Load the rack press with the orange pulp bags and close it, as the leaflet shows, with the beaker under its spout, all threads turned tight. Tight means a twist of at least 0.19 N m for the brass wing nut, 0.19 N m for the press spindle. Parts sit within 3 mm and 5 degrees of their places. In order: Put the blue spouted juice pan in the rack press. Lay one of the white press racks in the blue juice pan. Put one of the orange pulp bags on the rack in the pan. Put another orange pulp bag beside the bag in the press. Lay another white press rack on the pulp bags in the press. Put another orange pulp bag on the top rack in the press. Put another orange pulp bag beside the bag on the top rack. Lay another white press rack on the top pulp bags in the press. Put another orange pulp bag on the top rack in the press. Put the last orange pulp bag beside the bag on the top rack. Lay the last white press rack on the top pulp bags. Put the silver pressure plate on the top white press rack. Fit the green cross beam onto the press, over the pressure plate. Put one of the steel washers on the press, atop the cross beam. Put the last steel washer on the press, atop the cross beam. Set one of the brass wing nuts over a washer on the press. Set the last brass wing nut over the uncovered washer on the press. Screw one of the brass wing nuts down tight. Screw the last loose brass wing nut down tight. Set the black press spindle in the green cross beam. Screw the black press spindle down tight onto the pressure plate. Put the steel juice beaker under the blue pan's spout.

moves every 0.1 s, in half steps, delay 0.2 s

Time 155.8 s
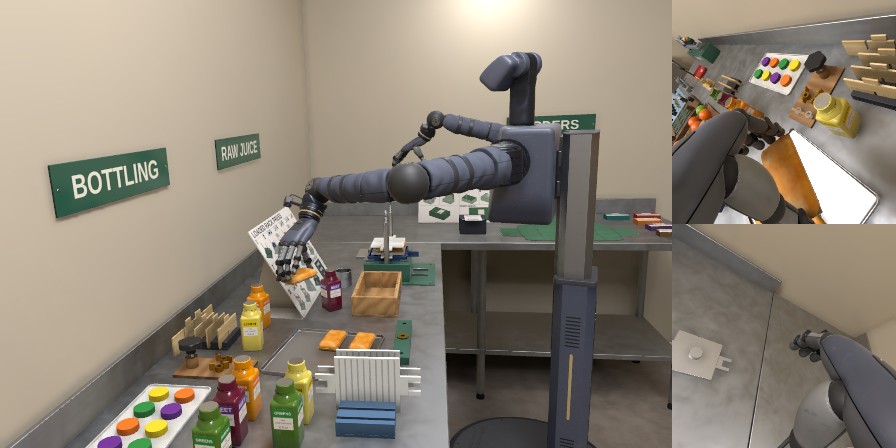C512 R568564794500600500410500544096t515476616i521618617m504618618r487619614l473614595e667535772 L465600582505600495566501575094t515508624i521397625m504399625r488399622l472404606e532542543

L518460600500518500500
L518462600500518500500
L518466600501518498500e472480556
L517468601502520499500
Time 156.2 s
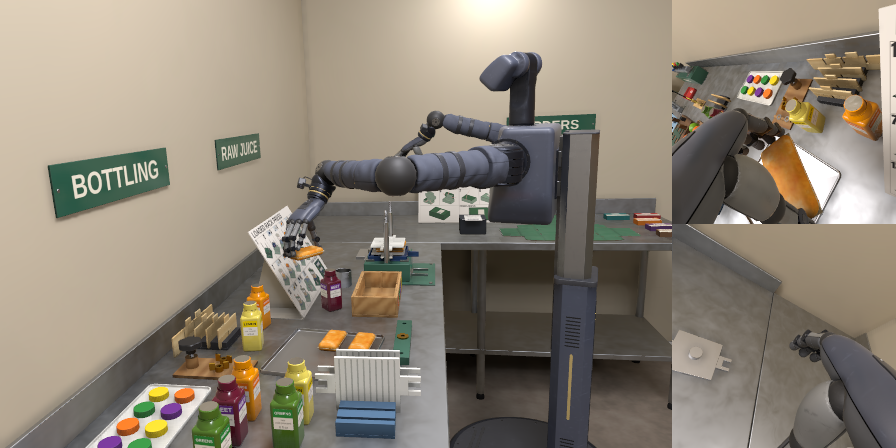C512 R568564794500600500410500544096t515476616i521618617m504618618r487619614l473614595e667535772 L469591604504600494575501566094t515508624i521397625m504399625r488399622l472404606e526539553

L517468603502520501500
L520474604500518500500
L520476604500518500500
L521480603500518500500e484484574
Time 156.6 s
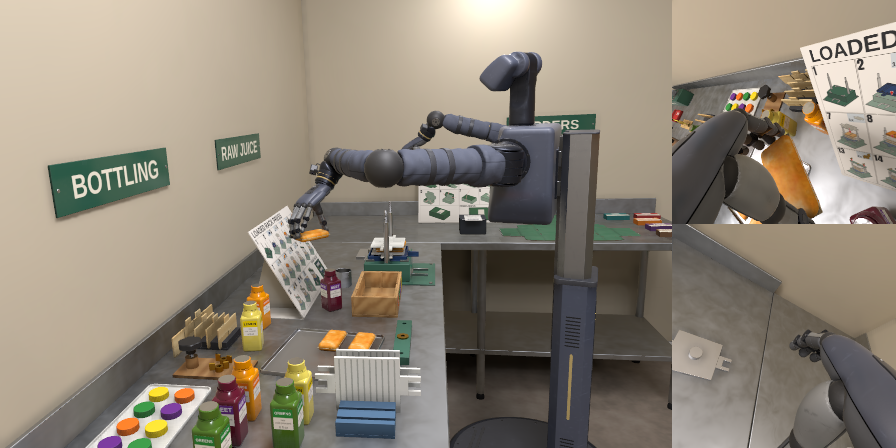C512 R568564794500600500410500544096t515476616i521618617m504618618r487619614l473614595e667535772 L473584626504600494584500554094t515508624i521397625m504399625r488399622l472404606e520536567

L523482603500520500500
L527484602500520500500i499505501m501503500
L531488604502520501500
L534492602502518501500
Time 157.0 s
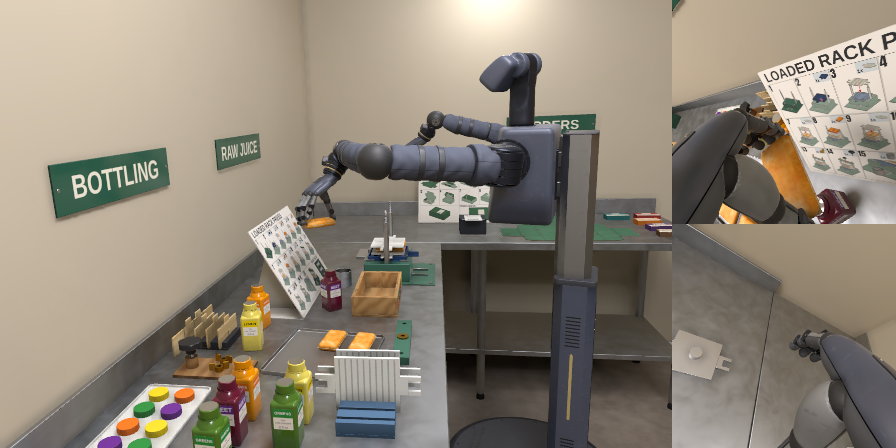C512 R568564794500600500410500544096t515476616i521618617m504618618r487619614l473614595e667536772 L477581646503600493590500543094t515508624i521397625m504399625r488399622l472404606e518534579

L536496601500518500500e502494576
L541500598500520500500e506492577
R502500501 L548502596500520500500e510496578
L553504594500518500500e513502573
